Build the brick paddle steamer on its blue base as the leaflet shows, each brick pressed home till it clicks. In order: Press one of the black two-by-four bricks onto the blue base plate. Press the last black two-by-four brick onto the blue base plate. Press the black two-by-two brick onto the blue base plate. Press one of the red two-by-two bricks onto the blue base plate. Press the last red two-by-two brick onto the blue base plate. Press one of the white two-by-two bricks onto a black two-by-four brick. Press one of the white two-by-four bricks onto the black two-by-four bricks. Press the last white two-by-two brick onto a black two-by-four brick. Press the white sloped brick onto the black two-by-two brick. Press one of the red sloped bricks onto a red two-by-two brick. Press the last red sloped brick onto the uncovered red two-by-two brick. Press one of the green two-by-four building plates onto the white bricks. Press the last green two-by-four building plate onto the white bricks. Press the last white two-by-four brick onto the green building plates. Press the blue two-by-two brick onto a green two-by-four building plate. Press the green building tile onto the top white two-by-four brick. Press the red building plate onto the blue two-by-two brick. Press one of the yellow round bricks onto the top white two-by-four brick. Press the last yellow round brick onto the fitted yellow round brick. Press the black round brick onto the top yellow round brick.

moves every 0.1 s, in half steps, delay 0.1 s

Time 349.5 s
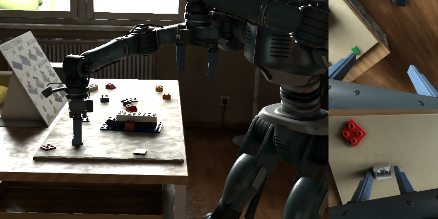C514 R443625633500600500480500598043e488558692 L524568601499600500561501421110e587531564

R500500500500500500461
hold
hold
hold
R500490500
R500472500
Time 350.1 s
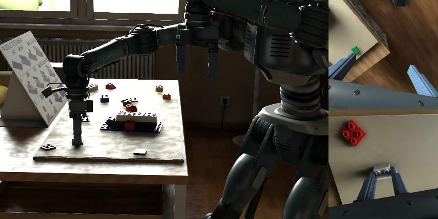C514 R443625633500600500480500598030e488558692 L524568601499600500561501421110e587531564

R500460500
R500458500
R500468500
hold
hold
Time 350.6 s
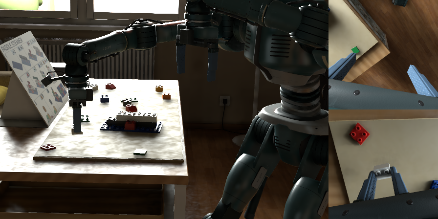C514 R443616633500600500480500598030e486554694 L524568601499600500561501421110e587531564

hold
hold
R505498507500488500500
R509496518500474500500
R512494529500458500500
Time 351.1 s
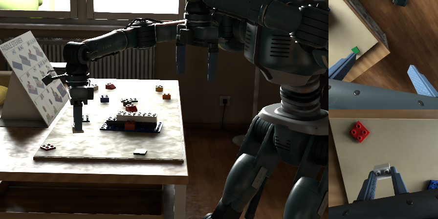C514 R444615634500600500474500597030e486554695 L524568601499600500561501421110e587531564

R515494535500446500500
R516494538500438500500
R516494538500434500500
R517494536500434500500
R517494536501434498500
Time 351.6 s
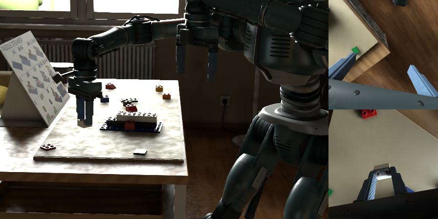C514 R448614644499600500429500570030e483553709 L524568601499600500561501421110e587531564

R517492536501434498500
R515492535500434500500
R516494533500436500500
R516494533500436500500
R515494532501434498500
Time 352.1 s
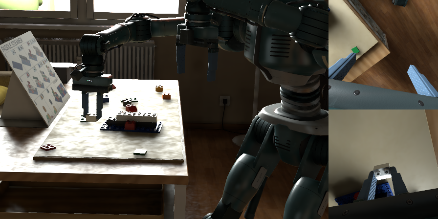C514 R452612653499600499401500517030e482552721 L524568601499600500561501421110e587531564

R514494534501434498500
R516494533500434500500
R516494533500434500500
R516494533502434501500
R515494535500434500500
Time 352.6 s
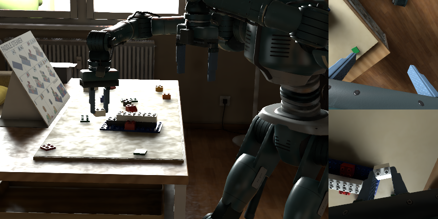C514 R456610662500600499410500457030e483551731 L524568601499600500561501421110e587531564

R517494536501434498500
R517496536501434498500e508488536
R517496536500434500500
R518496539500434500500
R518496539501436498500
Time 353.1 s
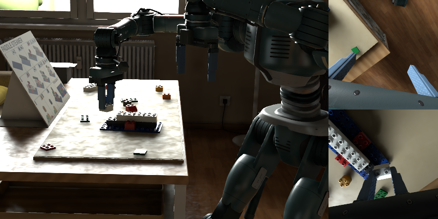C514 R461609672500600499451499413030e486549742 L524568601499600500561501421110e587531564

R516500538503442499500
R513508527502456501500
R509512518500472500500
R503510508501486498500
hold
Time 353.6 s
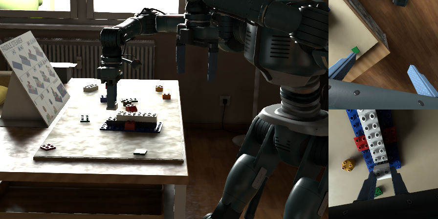C514 R464610679501600500489500401030e489549749 L524568601499600500561501421110e587531564

hold
hold
R500514500499500502500
R498528499499502502500
R497536501
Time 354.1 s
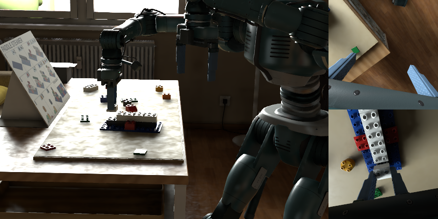C514 R464612679501600500490500400030e489550749 L524568601499600500561501421110e587531564

R498530499
R500520500
hold
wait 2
R504504502
R505502503
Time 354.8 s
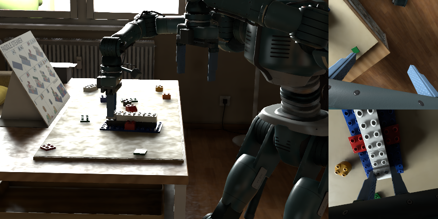C514 R464617679501600500489500401030e488551749 L524568601499600500561501421110e587531564

hold
R503502499
R503504499
R502506501
R500512500500500500500
R500520500
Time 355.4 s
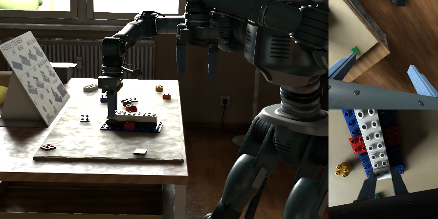C514 R464617679500600499489499401030e489551749 L524568601499600500561501421110e587531564

R502522501500500496500
R503522499
R501522498498500499500
R501522498495500504500
R500522500500500504500
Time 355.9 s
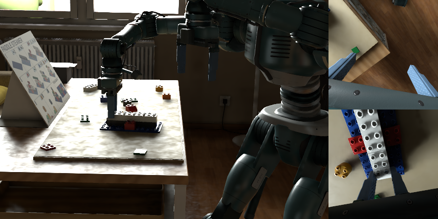C514 R464618679500600499489499401030e489552749 L525568601499600500561501421110e587531564

R499522502505500503500
R499522502504500500500
R500520500501500498500
R502512501499500497500
R502502501
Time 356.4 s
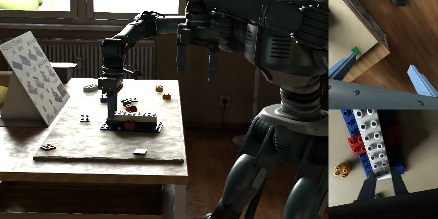C514 R464618679499600500489500401030e488552749 L525568601499600500561501421110e587531564

hold
R502500501
hold
hold
R500500500500500500515
hold
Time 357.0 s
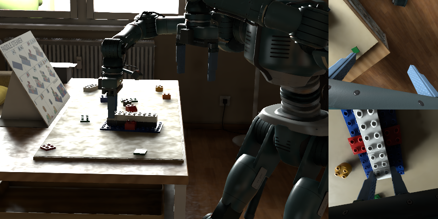C514 R464618679500600500489500401030e489552749 L524568601499600500561501421110e587531564

hold
hold
R500498500
R500482500
R501466503
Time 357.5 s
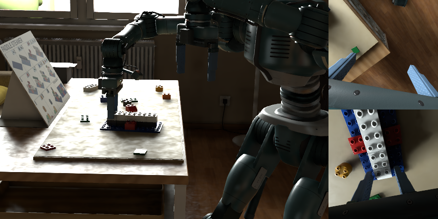C514 R464618679500600500489500401045e489552749 L524568601499600500561501421110e587531564

R507462522500512500500
R511470544500524500500
R515484562500532500500
R516496565498534499500
R518502566498534499500
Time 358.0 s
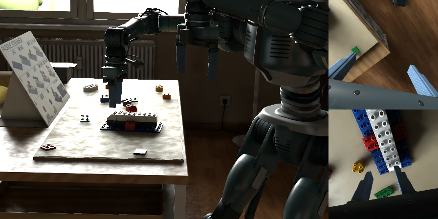C514 R466611687499600500475500403045e493549757 L524568601499600500561501421110e587531564

R517504563501534498500
R517504563501534498500
R517506563500536500500
R515506562500536500500
R515506562500536500500
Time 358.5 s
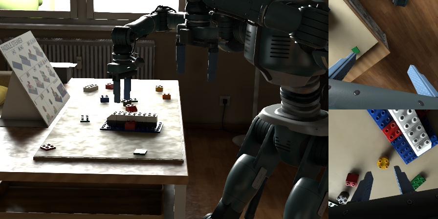C514 R471611704500600500445499416045e503548772 L524568601499600500561501421110e587531564

R517506563500534500500
R518508566500534500500
R516510565500532500500
R516514560501530498500
R513518545501522498500
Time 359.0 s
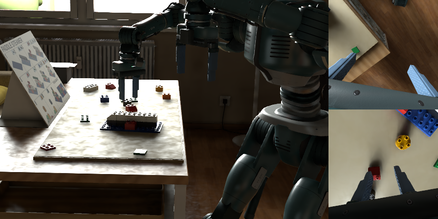C514 R475613721499600499422499438045e516545783 L524568601499600500561501421110e587531564

R508520529500512500500
R502514514
hold
R500500500
hold
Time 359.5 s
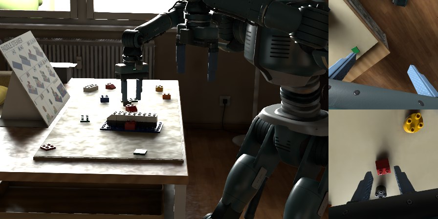C514 R477617728500600500416500446045e522544786 L524568601499600500561501421110e587531564

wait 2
R500516500
R499532502500502500500
R499538502
R500534500
R500520500
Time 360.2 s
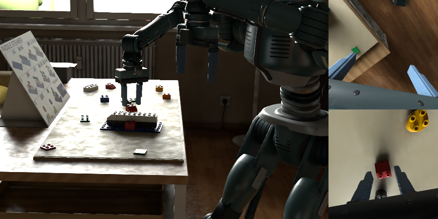C514 R477622728500600500415500447045e520544785 L524568601499600500561501421110e587531564

hold
R500500500
hold
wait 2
R500500500500500500460
R500500500500500500460
